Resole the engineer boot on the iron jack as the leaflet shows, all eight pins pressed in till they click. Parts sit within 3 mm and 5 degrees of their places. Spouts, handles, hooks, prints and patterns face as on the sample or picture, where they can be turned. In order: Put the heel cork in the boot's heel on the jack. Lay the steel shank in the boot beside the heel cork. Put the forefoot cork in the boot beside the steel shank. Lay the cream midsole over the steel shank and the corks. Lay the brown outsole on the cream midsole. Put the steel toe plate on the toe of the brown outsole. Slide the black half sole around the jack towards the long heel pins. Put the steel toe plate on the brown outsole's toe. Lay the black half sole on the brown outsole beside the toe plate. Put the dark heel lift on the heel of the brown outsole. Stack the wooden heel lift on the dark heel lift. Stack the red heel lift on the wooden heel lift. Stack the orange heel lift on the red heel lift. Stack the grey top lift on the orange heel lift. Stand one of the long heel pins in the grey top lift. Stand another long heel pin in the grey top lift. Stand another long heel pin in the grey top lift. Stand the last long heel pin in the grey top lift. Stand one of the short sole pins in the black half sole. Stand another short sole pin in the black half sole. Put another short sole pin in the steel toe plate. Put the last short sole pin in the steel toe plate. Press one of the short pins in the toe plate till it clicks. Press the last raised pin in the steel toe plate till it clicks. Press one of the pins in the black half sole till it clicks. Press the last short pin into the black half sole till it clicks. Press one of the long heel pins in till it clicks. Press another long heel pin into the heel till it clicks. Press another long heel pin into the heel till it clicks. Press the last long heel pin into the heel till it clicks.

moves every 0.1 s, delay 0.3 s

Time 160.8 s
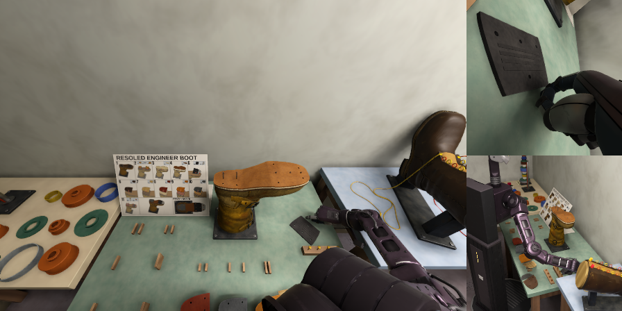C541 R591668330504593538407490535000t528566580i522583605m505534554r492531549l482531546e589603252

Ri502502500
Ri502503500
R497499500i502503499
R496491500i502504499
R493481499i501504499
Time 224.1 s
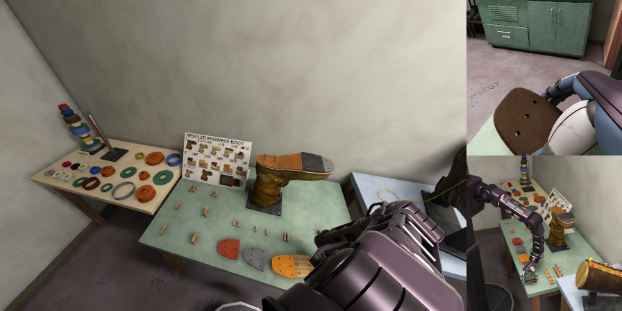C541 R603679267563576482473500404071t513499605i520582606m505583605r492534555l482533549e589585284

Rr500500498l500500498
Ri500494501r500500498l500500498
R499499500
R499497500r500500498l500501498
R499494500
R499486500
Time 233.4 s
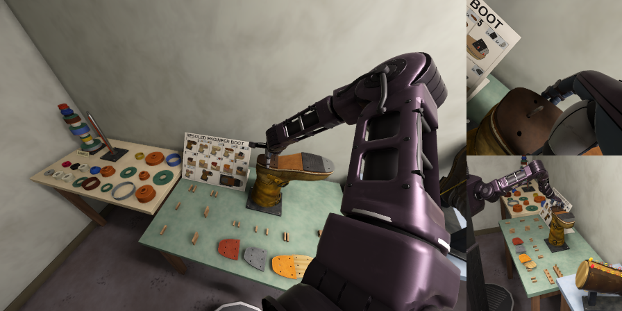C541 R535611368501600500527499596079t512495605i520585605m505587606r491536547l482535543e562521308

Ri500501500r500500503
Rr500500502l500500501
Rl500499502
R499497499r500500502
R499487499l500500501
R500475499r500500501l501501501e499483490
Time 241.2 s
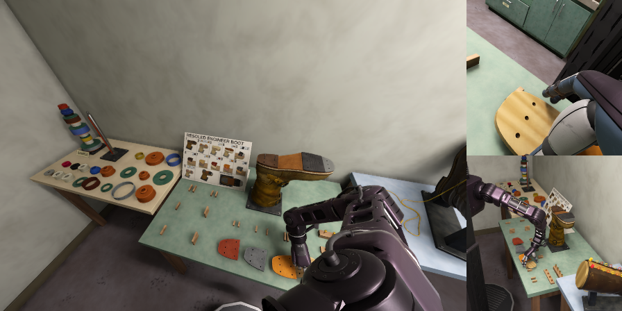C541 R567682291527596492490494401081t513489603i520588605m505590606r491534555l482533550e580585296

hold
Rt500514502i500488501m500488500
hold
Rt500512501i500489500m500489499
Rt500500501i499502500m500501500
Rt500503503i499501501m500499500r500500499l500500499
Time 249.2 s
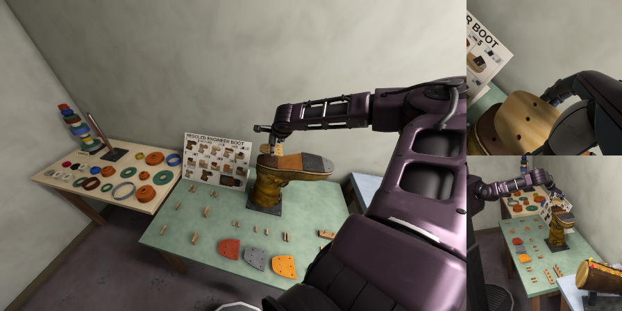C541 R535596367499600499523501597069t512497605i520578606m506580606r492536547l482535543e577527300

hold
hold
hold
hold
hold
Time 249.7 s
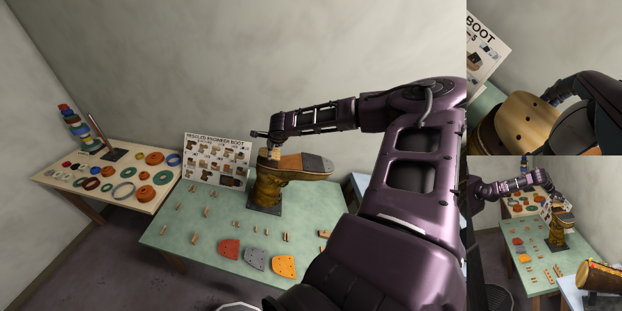C541 R534601368499600500527500596069t512497605i520578606m506580606r492536547l482535543e574528304

R500499499
Rt501513502m499493500
R500499499
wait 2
R498506499
R497513500
R497517500
R498516500
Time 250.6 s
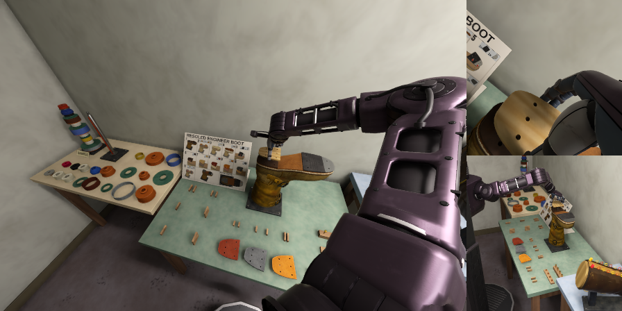C541 R535601368499600500527500596069t512497605i520578606m505580606r492536547l482535543e574528303

R499513498
R499509498
hold
R499501499
hold
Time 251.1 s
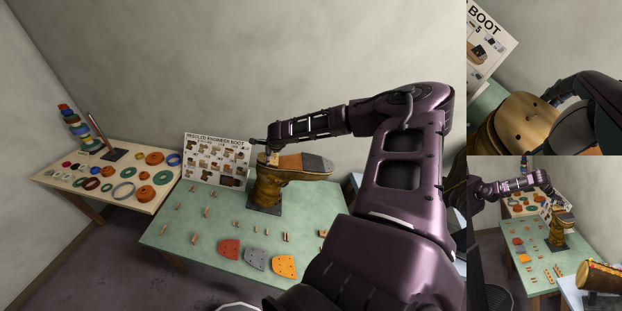C541 R534609368500600500527500596069t512497605i520578606m505580606r492536547l482535543e572530306

hold
Rt500506501i500497500m500496500
Rt500501500i500500501m500500501
Rt500498500i500502500m500502500
Rt500496499i500504500m500504500
Ri500504500m500505500
Ri500505500m500505500
Rt500498500i500504499m500504500r500498502l500500502
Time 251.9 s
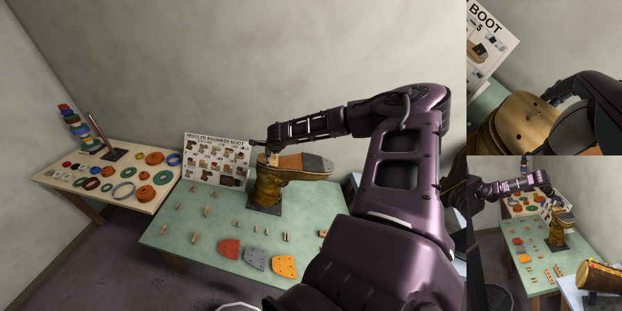C541 R534609369500600501527500596073t512495605i520580606m505582606r492536547l482535543e572531307

Ri500503499r500499505l501498504
Rt501498500i500504499r500499504l500499503
Rl501498503
Rm500501499r500500502l501499503
hold
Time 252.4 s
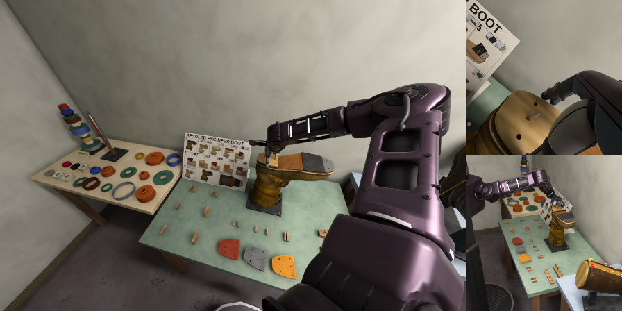C541 R534609369499600500527500596081t512492604i520585606m505588606r492534550l482534546e572531307

R499493499r500500502
R499481499r500500502l500500501
R499469498500499500500
R498461496500497500500r500500502l500500501
R493457491500494501500
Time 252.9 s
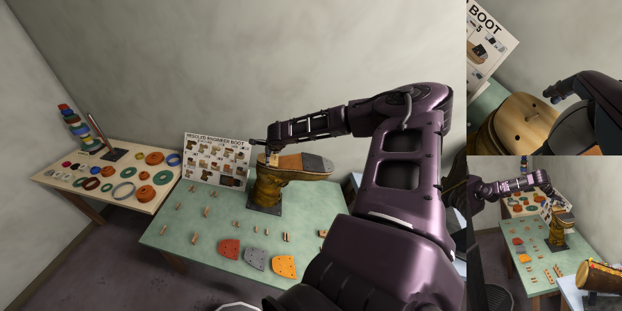C541 R534608368499600500527500596081t513491604i520588605m505589605r492534553l483533549e572530306

R488455484500490502500
R484461477501487503500
R482474473501487504500
R481491470501487505500
R481507468501486505500
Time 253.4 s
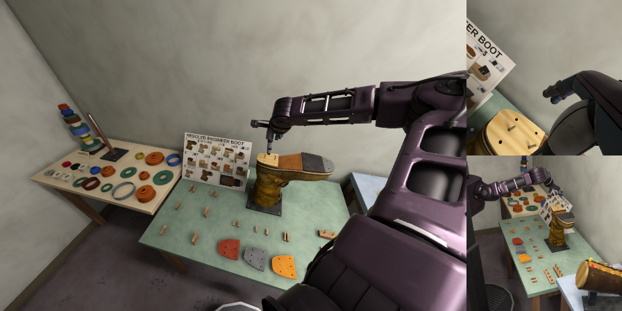C541 R531587364497600501516500599081t513491604i520588605m505589605r492534556l482533550e577524299

R481519468500484506500
R482527469500482506500e520539493
R483532472500481506500e517543494
R484535474499481506500e512532494
R484536476499481505500e505517497
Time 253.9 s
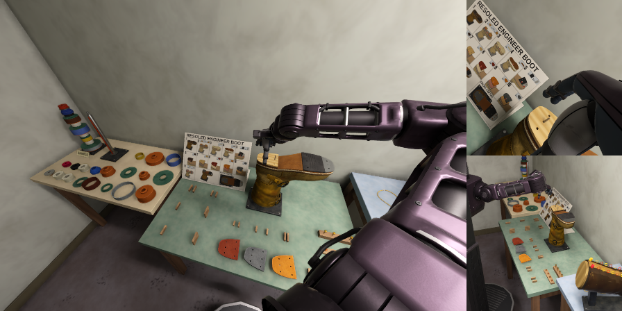C541 R521588349488599501490498600081t513491604i520588605m505589605r492534556l482533550e587532293

R485536478499481504500
R485536478499480502500
R486537479499480501500
R486538480500480500500
R486538481501481499500
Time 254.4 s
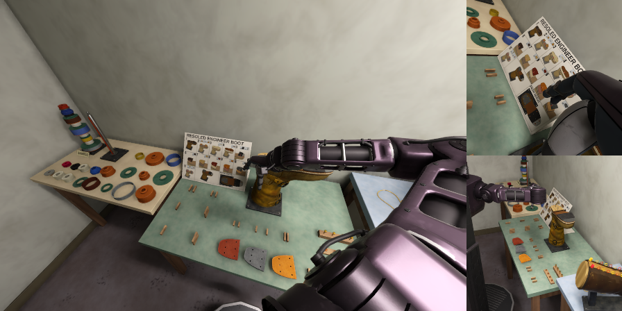C541 R513606336480598494457497590081t513491604i520588605m505589605r492534556l482533550e592546291

R486538480501481498500
R485538480502480497500
R485539480503480496500
R484540480504481495500
R484541480505481495500
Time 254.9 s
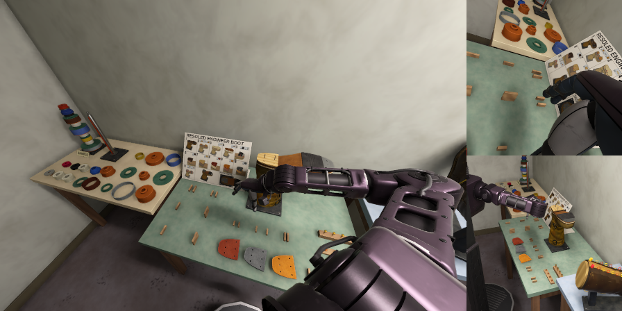C541 R506626325485598488428497570081t513491604i520588605m505589605r492534556l482533550e591567291

R484543478506481496500
R483545477506482497500
R482547477506483497500
R482548478505484497500
R484547481503486498500
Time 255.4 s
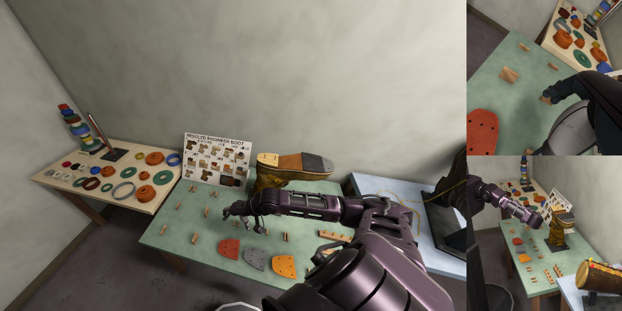C541 R498648315495600493409499541081t513491604i520588605m505589605r492534556l482533550e584588289

R488540486502490499500
R494531492501494500500
R498519497
R499508499
hold
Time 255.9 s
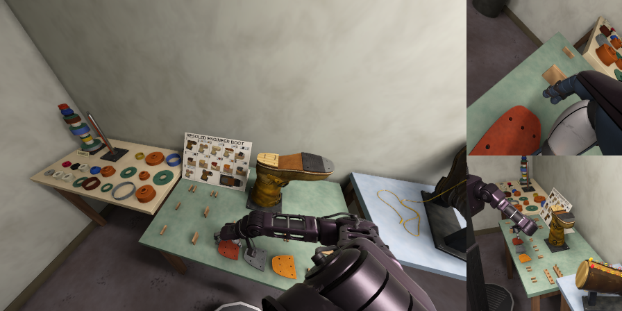C541 R491671306500600499402500518081t513491604i520588605m505589605r492534556l482533550e574604285

hold
R500499500
hold
Rt500497499i500504499m500501500r500500501
Rt500490495i499512494m500507496r499501513l500499504
Rt499484490i498516490m499512493r497519534l499506524
Rt498483488i498519486m499518488r495554538l495534538
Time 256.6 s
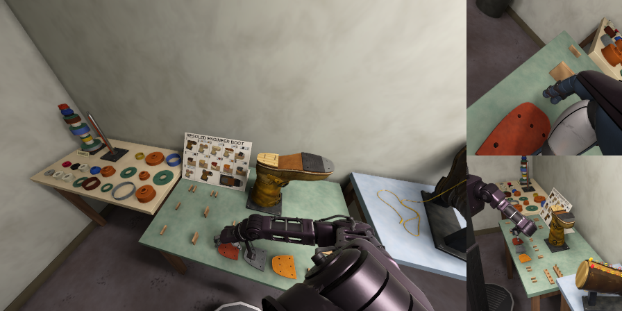C541 R491674306499600499401499517081t513491604i520588605m505589605r492534556l482533550e573606285

Rt500487490i499514489m499513492r496575518l492568520
Ri500508492m499510492r500560499l491565499
Rt501497497l496539485
Rr502509495l500512489
R499501500t500502502i500493505m500494505r501494505l503496504
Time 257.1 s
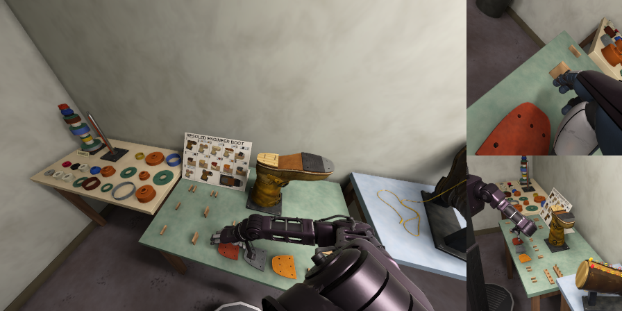C541 R491674306499600499401500517081t512471591i518608592m504607594r487593596l476580588e573606285

R499504500t500510508i500487509m500489509r500488509l502496503
R499507499501500499500t500511509i500487509m500489509
R500509499t500510507i500495503m500495503r500494504l500496503
R500510499i500499501m500498501r500497502
R500509500t500497498i500499500m500499500
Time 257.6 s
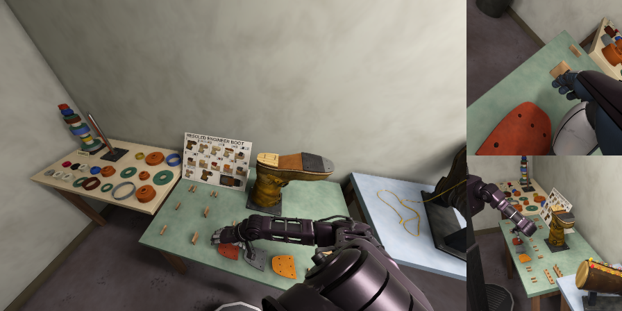C541 R491675306499600499401499517081t513474594i518602596m503603597r489602595l476597579e573606285

R500509500t500494496i500498502m500498502
R499509500t500501500m500498502
R499509499t500503502
hold
R500502500t500502501i500499500m500499500
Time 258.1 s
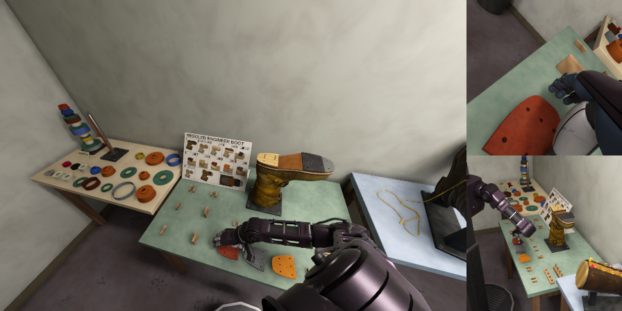C541 R491680306500600500401500517081t513477596i518597599m503598600r489597598l477592583e571608284

Rt500504501i500496501m500498500
Rt500501500i500501500m500499500l500503498
Ri500501500m500501500
Rm500501500
Rt500503502i500494503m500495503r500494503l500493505
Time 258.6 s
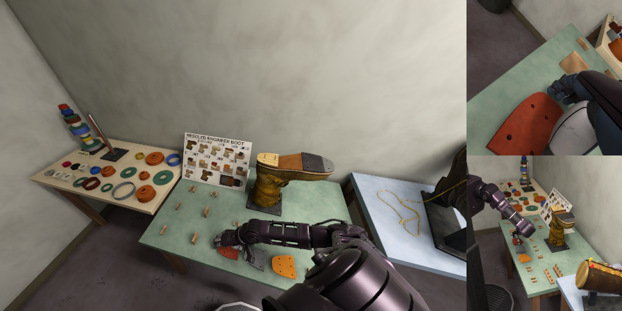C541 R491682306500600500401500517081t513483599i518594601m503596601r489597598l476592583e570609284

Rt500511505i500487505m500488504r500488504l500486509
Rm500488503r500488503
Rt500510503i500490502m500489501r500490501
Rt500497499i500501500m500499501r500493500
Rt500503501i500495502m500499501
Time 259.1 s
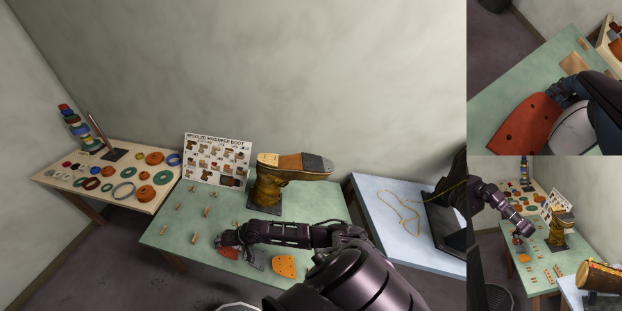C541 R491682306500600500401500517081t513488602i518588604m503589604r489589601l476585587e570609284

Rt500510502i500492502m500498501r500498501
Rt500515503i500489502m500495500r500496501
hold
Rt499517504i499485501m500490500r501497500l501496502
hold
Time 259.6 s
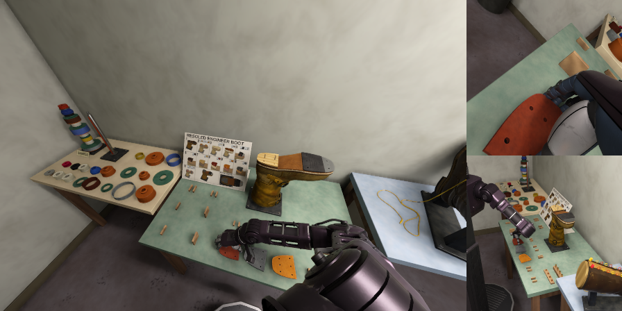C541 R491682306500600500401500517081t513489603i518585605m503585605r489582602l476580590e570609284

R499500499m500492500r501497500
Ri500490501m500495500r500497500
hold
hold
R499499500
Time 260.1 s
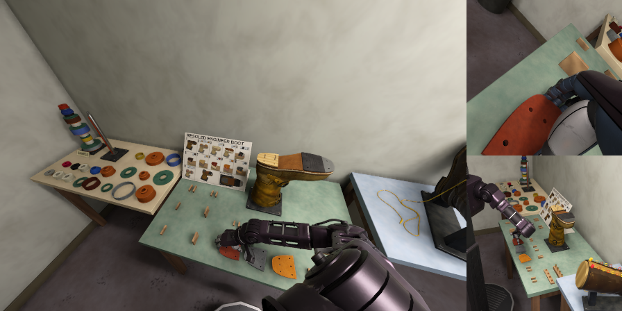C541 R491682306500600500401500517081t512487602i518582605m503583605r490581602l478575592e570609284

R499496500
R499490500
R500485500
R503480502t501519505
R508476506
R518472515
R527468522500500502500
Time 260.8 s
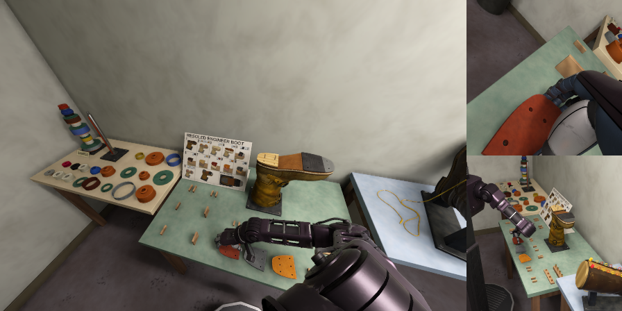C541 R491678306500600500401500517081t512487602i518582605m503583605r489580602l478575592e571608284

R533465525500500503500
R536462525499500504500
R534460524499500504500
R532457522499501505500
R529454520499501505500
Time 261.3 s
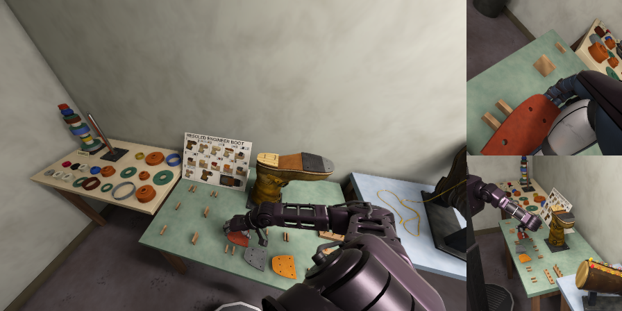C541 R502663314498600500401498517081t513487602i518582605m503583605r489580602l478575592e582592289

R527452517499501504500
R524449515499502503500
R520448514
R517447514499502500500
R514447515499502499500
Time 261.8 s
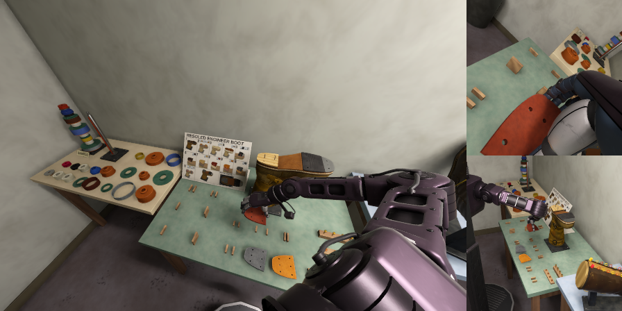C541 R519641325490600499402490518081t513487602i518582605m503583605r489580602l478575592e591564291

R511447516500503498500
R509448520500503496500
R507452526500503495500
R505459532500502495500t499518504i499489501m500494500e495498507
R503473535500501496500e493511515
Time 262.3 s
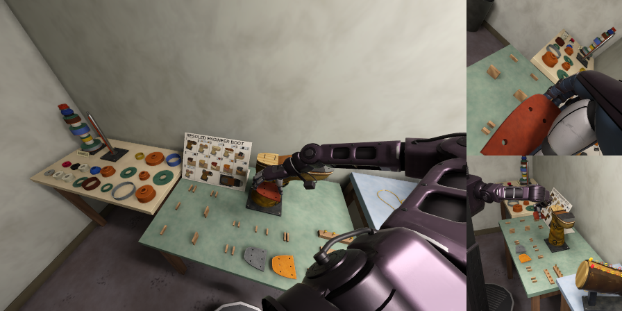C541 R528613333490600499403491521081t513487602i518582605m503583605r489580602l478575592e593541287

R502486536500501497500e491517519
R503494536501502498500e485504522
R503501538501502498500
R501508539501501498500
R500514533
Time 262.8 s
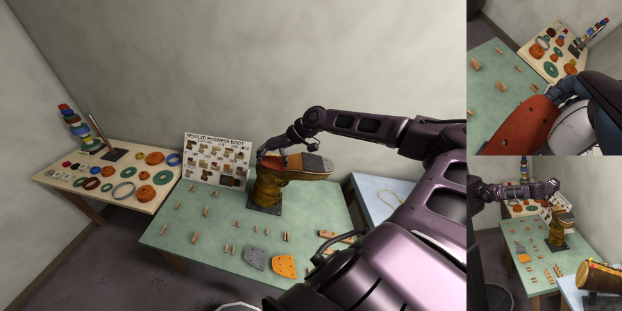C541 R531595349498600499403498525081t513487602i518582605m503583605r489580602l478575592e590540291

R501515523501501499500
R501510512
R500504503
hold
hold
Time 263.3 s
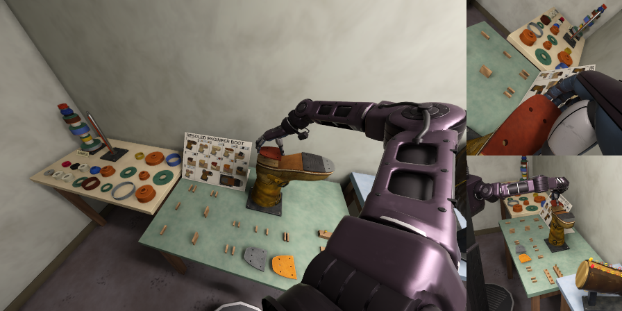C541 R533600366501600499404501527081t513487602i517582605m503583605r489580602l478575592e578537303

hold
R498507499501500501500
R497515499501499501500
R497516498
R499513499
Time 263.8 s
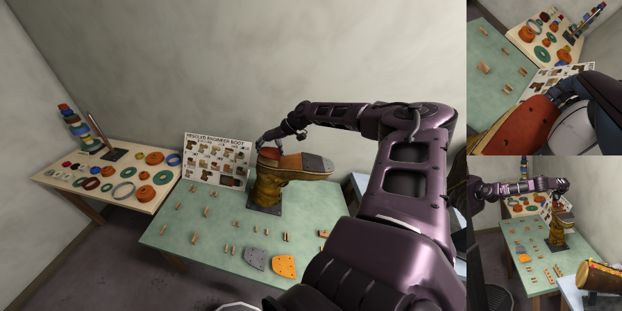C541 R533601368501600500404501527081t513487602i517582605m503583605r489580602l478575592e577538304

R499506499
hold
R499499498
hold
hold
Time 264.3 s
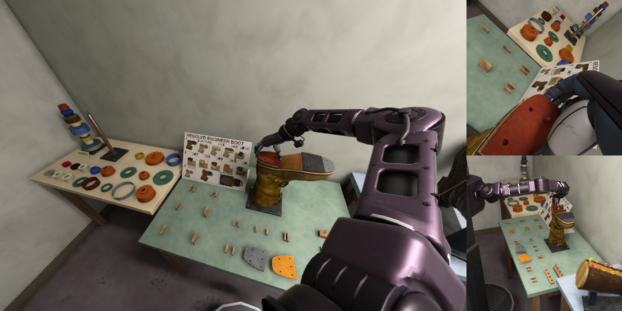C541 R533607368500600500404500526081t513487602i517582605m503583605r489580602l478575592e577540306

Rt499509503i500495501m500497501r500499500
Rt501500500i501500500m500499500r501500500l500501500
Rt500498499i500502500m500502500r500502500l500502499
Rt500495498i500504500m500504500r500504500l500504498
Rt500493495i500512496m500513496r500514497l499512494
Rt501491494i500514494m500514495r500516496l499518490
Rt500498498r500513496
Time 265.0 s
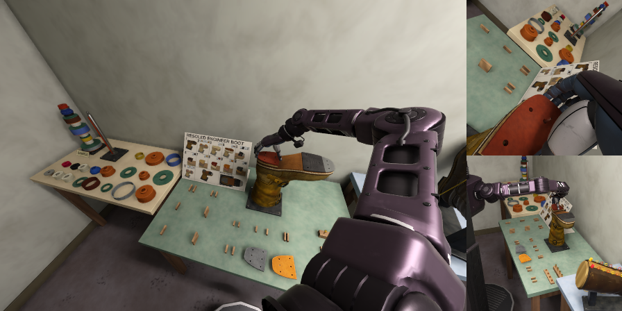C541 R533607368500600501404500526081t513485601i518584605m503584605r489582602l478576591e577540306

Rt500502501i500505497m500504498
Rl500503497
Rt501502501
R499495499t500501500
R499486499
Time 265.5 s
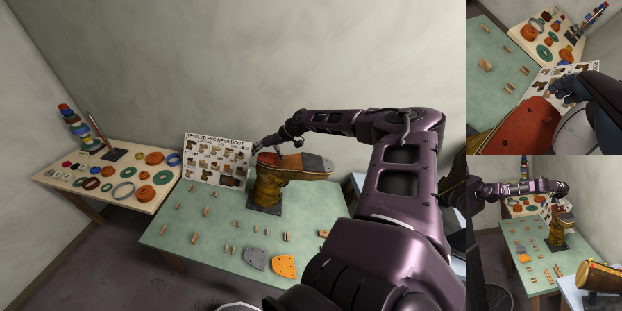C541 R533607368500600501404500526081t513479598i518598599m503598600r489598598l477594581e577540306

R499480499
R500480499l500501500
R500485499
hold
hold
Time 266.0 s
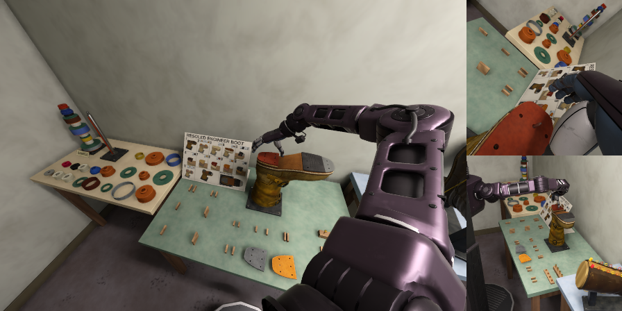C541 R532602368500600501404500526081t513481599i518598599m503598600r489599598l476595580e577539305

hold
hold
R499489495r500499501l500499501
R498480490t500504502i500497501m500499500
R495478481501499500500t500501501i500498501m500499501e512492486
R494484472502498499500t500504502i500498501
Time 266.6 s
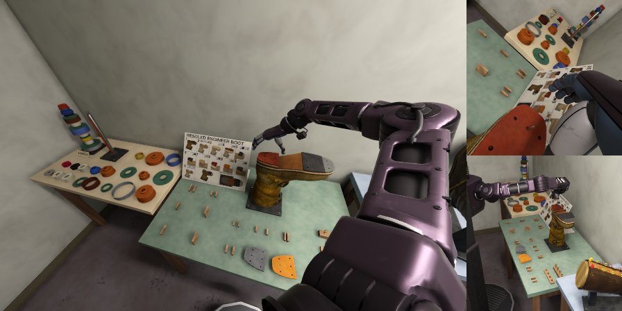C541 R533599368500600501404500526081t513481599i518598599m503598600r489599598l476596580e578538304

R494493466502498499500t500508503i500496502m500498501
R494502462502498498500t500499499i500501500m500499500
R492510461502498498500i500501500e521513478
R491517459503497498500m500501500e515499479
R492522458504497498500
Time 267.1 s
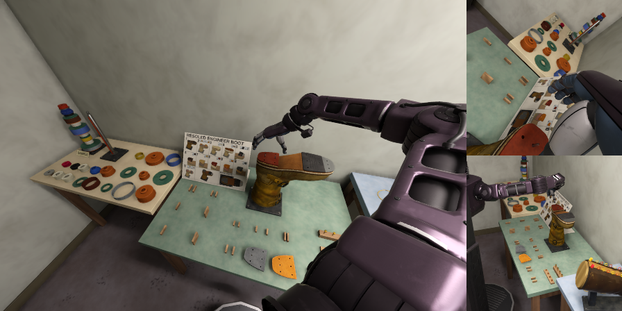C541 R531591358501600503403500524081t513485601i518595600m503597601r489598598l476595581e585536296

R496529457504497497500
R498535457504496497500
R499539459503496498500
R501540462502496499500e494489503
R503540466501497499500e491493510
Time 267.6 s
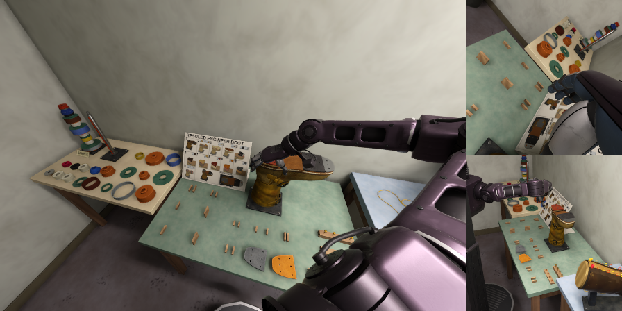C541 R527601337505599510402503520081t513483599i518596600m503597601r489598598l476595581e592533286

R504539469500497499500e496506510
R505540470498498501500e506526504
R507543470497498501500
R510544470497498501500
R512545471496499501500
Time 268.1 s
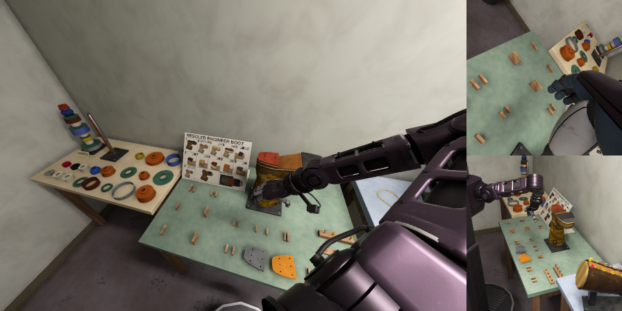C541 R529622318506599514401504514081t513482599i518596600m503597601r489598598l476595581e589529288

R514546471495500502500
R516545472495500502500
R519544473495500501500
R520544473496500501500
R519541475497500501500
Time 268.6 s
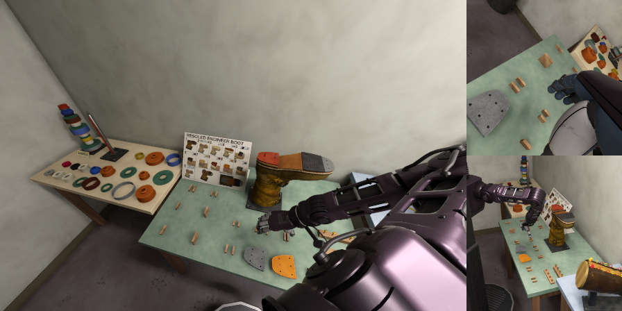C541 R534645303502600507401501512081t513482599i518596600m503597601r489598598l476595581e595548286

R516537479
R511530486499500499500
R504524494e493519507
R500515498
hold
